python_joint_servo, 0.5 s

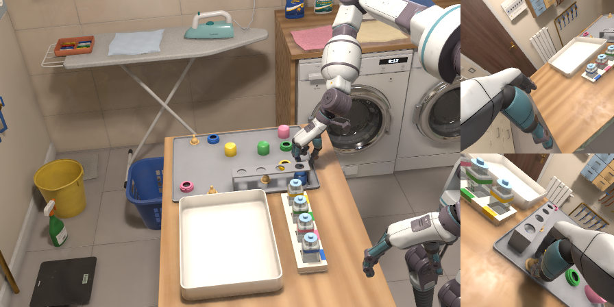R joints -4 93 -31 134 12 -48 91, 405 -415 42, 0 0 -100, 99 -16 0, 10, tips 21 37 153, 23 79 155, 9 55 93. L joints 58 72 -34 117 81 -72 8, 599 354 352, 1 0 -100, -87 50 0, 119, tips 21 14 152, 30 -130 154, 6 -130 154. Torso joints 556. Base. Camera 1194 942 1268, -27 -75 -60, -92 38 -6
right.servo_j([-0.069, 1.623, -0.533, 2.341, 0.217, -0.845, 1.583])
right.gripper.move(0.010)
right.move_thumb(0.021, 0.037, 0.153)
right.move_index(0.023, 0.079, 0.155)
right.move_middle(0.009, 0.055, 0.093)
left.servo_j([1.020, 1.260, -0.597, 2.046, 1.407, -1.264, 0.148])
left.gripper.move(0.119)
left.move_thumb(0.021, 0.014, 0.152)
left.move_index(0.030, -0.130, 0.154)
left.move_middle(0.006, -0.130, 0.154)
torso.move(0.556)
base.move(0.000, 0.000, 0.000)

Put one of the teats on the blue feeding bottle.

right.gripper.move(0.000)
right.move_thumb(0.022, 0.047, 0.153)
right.move_index(0.025, 0.072, 0.155)
right.move_middle(0.009, 0.054, 0.093)
